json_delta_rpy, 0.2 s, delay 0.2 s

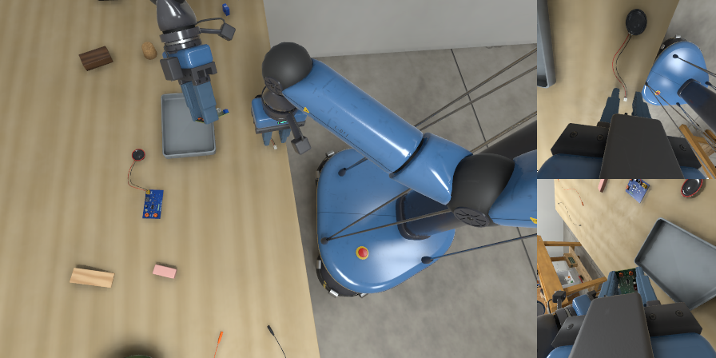R 602 -32 93, -26 66 -71, 64 -43 -64, 34. L 460 -28 28, 0 0 -100, -97 -25 0, 26. Camera 502 280 650, -5 -32 -95, -100 -4 7

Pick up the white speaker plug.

{"right": {"grip": 0.26}, "left": {"position": {"x": -0.9, "y": 0.5, "z": -6.6}, "rotation": {"roll": 0.0, "pitch": 0.0, "yaw": 0.5}}}
